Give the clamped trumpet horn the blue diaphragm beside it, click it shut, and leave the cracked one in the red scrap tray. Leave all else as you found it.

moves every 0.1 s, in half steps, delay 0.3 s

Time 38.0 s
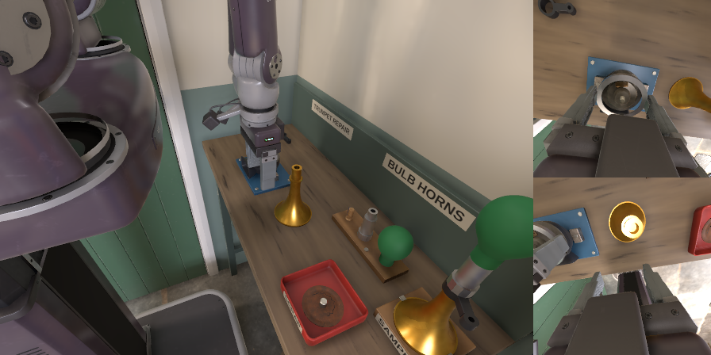C538 R495587360500600500537500407072e486462346 L497599403516598506536500407087e482472398

hold
L498504499
L498510499
L500510497
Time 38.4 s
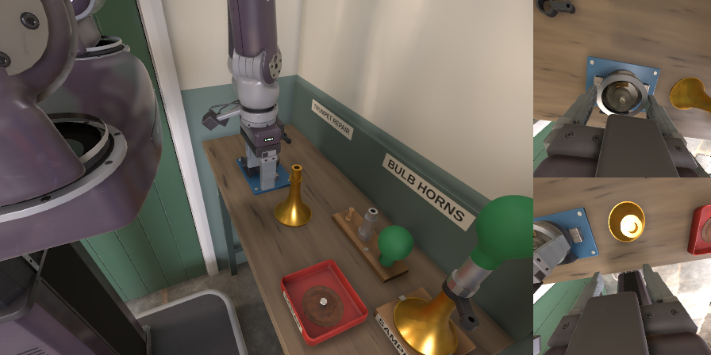C538 R495587360500600500537500407072e486462346 L496599403517598506535500407087e482472398

L500508497
L501504498
L504502501499500502500
L506500502498500506500
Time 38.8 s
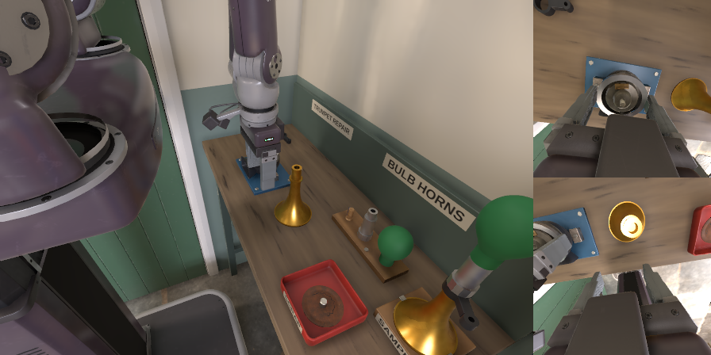C538 R495587360500600500537500407072e486462346 L497601403517598506535500407087e483475398

L504502501498500509500
L503504500496500512500
L503504500494500513500
L503504500493500515500
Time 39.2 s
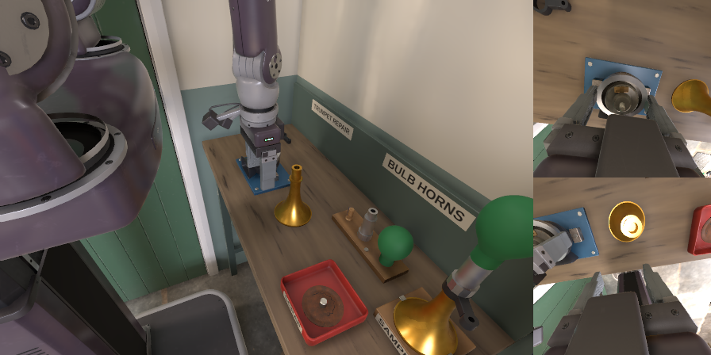C538 R495587360500600500537500407072e486462346 L497602403512599505535500407087e483475398

L501504498494500513500
L498504499496500507500
L497500497
L495500496
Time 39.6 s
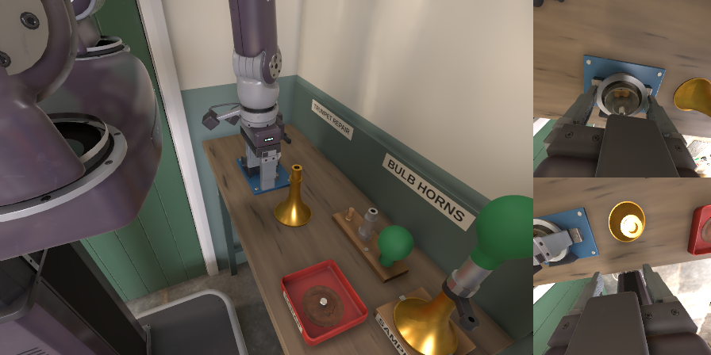C538 R495587360500600500537500407072e486462346 L498603403501600500535500406087e485477400

hold
hold
L498506499
L498510499
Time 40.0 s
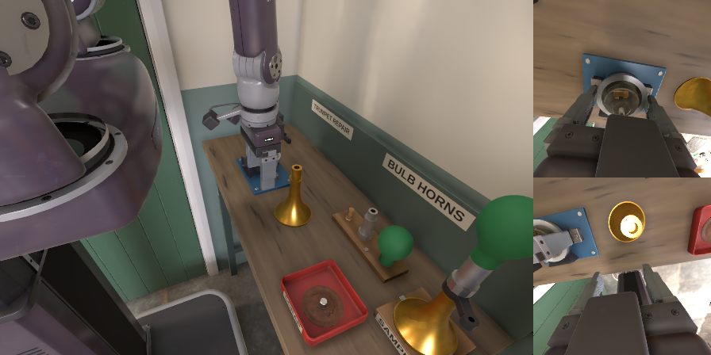C538 R495587360500600500537500407072e486462346 L497604403500600499535499406087e485477400

L498516499
L498520499
L498520499
L498522499500500500500
hold
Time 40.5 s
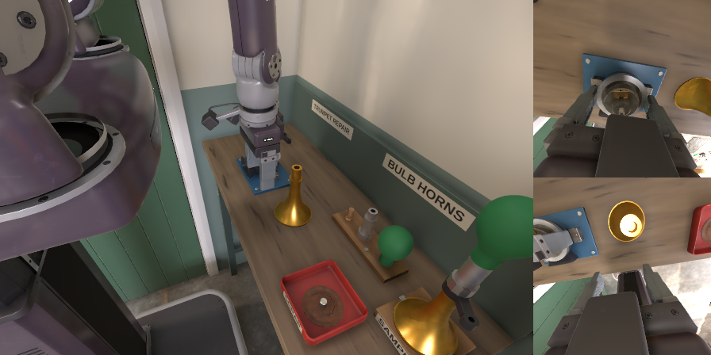C538 R495587360500600500537500407072e486462347 L497604403500600500535500406088e485478400

hold
L498516499
L498510499
L498502499
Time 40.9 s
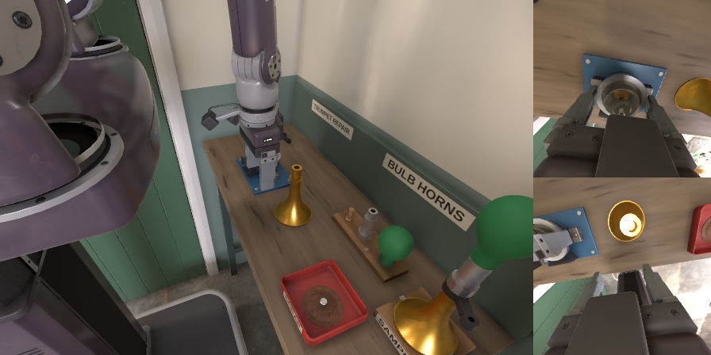C538 R495587360500600500537500407072e486462347 L497604403500600500535500406087e485478400

L498498499
L498496499
hold
hold
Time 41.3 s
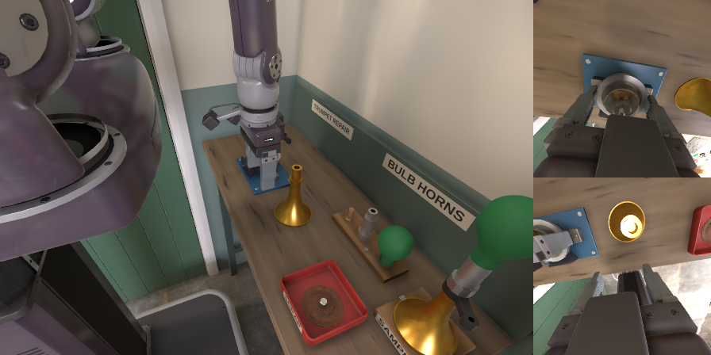C538 R495587360500600500537500407072e486462346 L497604403500600500535500406087e485477400

L498496499500500500510
hold
hold
hold
L500496497
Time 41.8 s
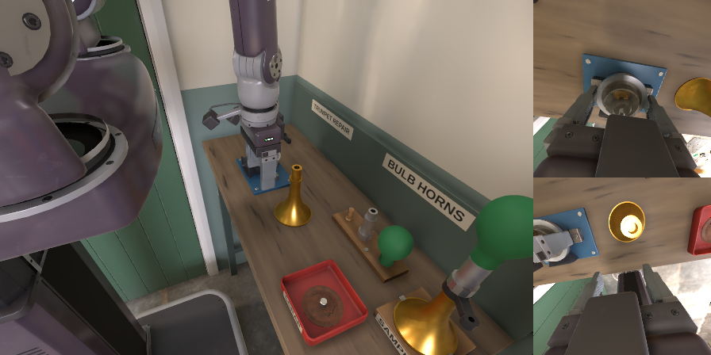C538 R495587360500600500537500407072e486462346 L497604403500600500535500406094e485477400

L500478497
L497454497
L493430496
L487414494
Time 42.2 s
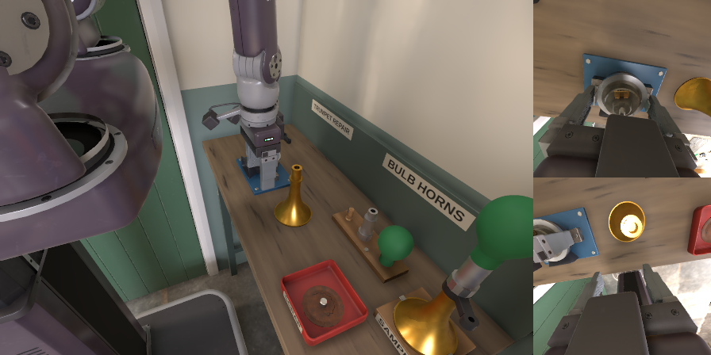C538 R495587360500600500537500407072e486462346 L497603403500600500535500406094e485475399

L479408491
L473414488
L475432490
L481454492
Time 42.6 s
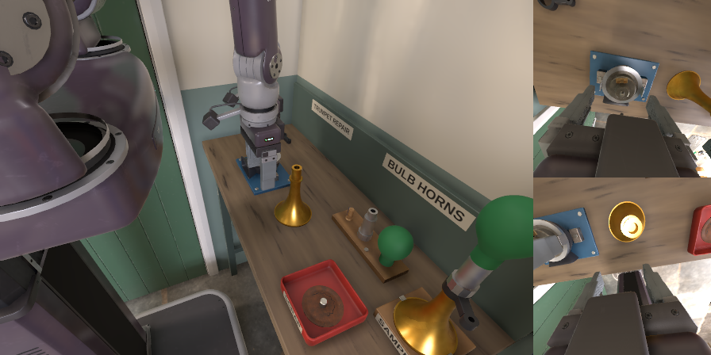C538 R495587360500600500537500407072e486462346 L496588403501600500535500406094e477460397

L489478494
hold
hold
hold
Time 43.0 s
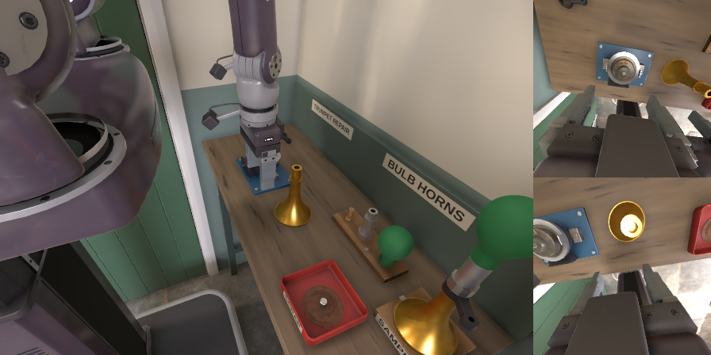C538 R495587360500600500537500407072e486462346 L492575401501600500535500406094e470451395

hold
hold
hold
L498498499
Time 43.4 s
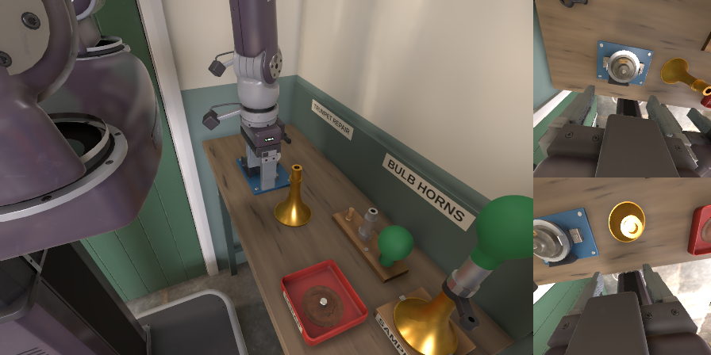C538 R495587360500600500537500407072e486462346 L492575401500600500535500406094e471451395

hold
hold
hold
hold
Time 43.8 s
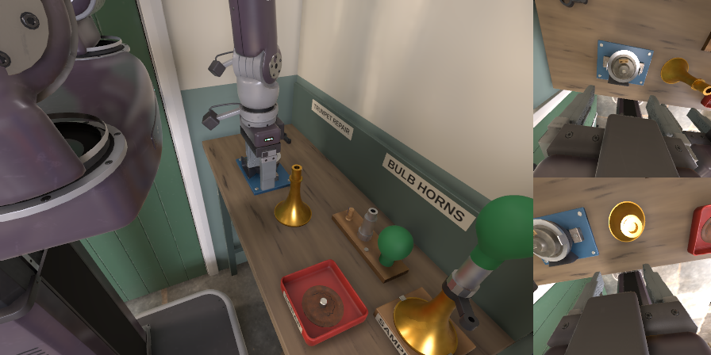C538 R495587360500600500537500407072e486462346 L492575401500600500535500406094e471451395

hold
hold
hold
hold
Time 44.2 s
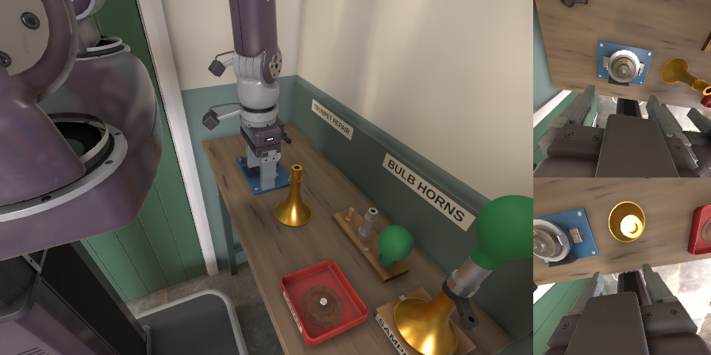C538 R495587360500600500537500407072e486462346 L492575401500600500535500406094e471451395

done
